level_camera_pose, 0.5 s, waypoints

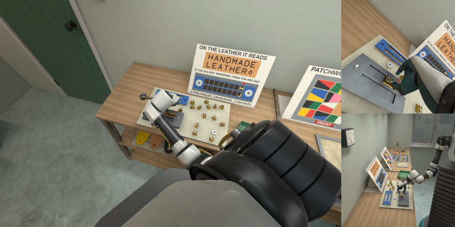R -10 665 503, 4 100 1, 26 -2 96, 13, tips 16 27 124, 16 65 125, 7 45 64, -10 42 58, -22 41 52. Base. Head -38 55. Camera 739, 0 82 57, 100 0 0
R497666376504600501526498596013t500500500i500500500m500500500r500500500l500500500 B500500500 E500500

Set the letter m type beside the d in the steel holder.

R546665385531595506482500598016t500498501i499503500m499499509r500498508l501499506
